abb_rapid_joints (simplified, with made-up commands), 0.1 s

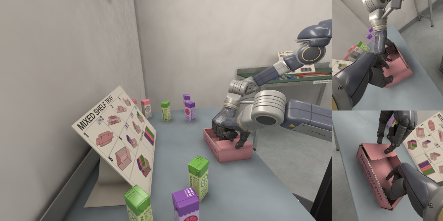R joints 29 54 -77 88 45 -62 13, 529 -18 897, 1 0 -100, 77 64 1, 16, tips 15 25 124, 16 68 125, 7 43 74, -10 40 66, -21 39 60. L joints 34 58 -59 71 87 -81 -59, 535 96 953, 2 -13 -99, -11 99 -13, 12, tips 15 -31 124, 15 -72 126, 6 -43 74, -10 -41 66, -21 -39 59. Torso joints 603. Base. Camera 774 584 1293, 1 -93 -37, -100 2 -7
T_ROB_R: MoveAbsJ [29.1,54.2,-77.2,87.7,45.3,-62.4,12.9], v10, fine, tool0;
T_ROB_R: g_MoveTo 16.0;
T_ROB_R: Set_thumb [15.2,24.9,124.1];
T_ROB_R: Set_index [15.5,68.5,125.3];
T_ROB_R: Set_middle [6.6,43.3,73.7];
T_ROB_R: Set_ring [-9.7,40.0,66.1];
T_ROB_R: Set_little [-21.3,38.8,59.7];
T_ROB_L: MoveAbsJ [34.0,58.2,-59.3,71.4,87.1,-80.6,-58.9], v10, fine, tool0;
T_ROB_L: g_MoveTo 11.8;
T_ROB_L: Set_thumb [15.1,-31.0,124.1];
T_ROB_L: Set_index [15.5,-72.2,125.9];
T_ROB_L: Set_middle [6.4,-43.4,73.9];
T_ROB_L: Set_ring [-9.6,-40.6,65.9];
T_ROB_L: Set_little [-21.3,-38.7,59.5];
Set_torso [603.1];
Set_base [0.0,0.0,0.0];

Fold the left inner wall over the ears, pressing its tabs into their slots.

T_ROB_R: MoveAbsJ [29.1,53.1,-78.2,86.6,44.6,-61.4,12.5], v100, fine, tool0;
T_ROB_R: g_MoveTo 28.1;
T_ROB_R: Set_thumb [16.2,16.9,125.1];
T_ROB_R: Set_index [14.4,77.3,126.2];
T_ROB_R: Set_middle [6.5,43.3,73.8];
T_ROB_R: Set_ring [-9.7,39.9,66.1];
T_ROB_R: Set_little [-21.0,38.8,59.8];
T_ROB_L: MoveAbsJ [33.7,57.8,-60.9,70.5,87.7,-79.1,-60.2], v100, fine, tool0;
T_ROB_L: g_MoveTo 24.1;
T_ROB_L: Set_thumb [15.1,-17.0,123.1];
T_ROB_L: Set_index [15.5,-69.2,124.9];
T_ROB_L: Set_middle [6.4,-43.5,74.5];
T_ROB_L: Set_ring [-9.6,-40.7,66.4];
T_ROB_L: Set_little [-20.9,-38.7,58.8];
Set_torso [602.1];
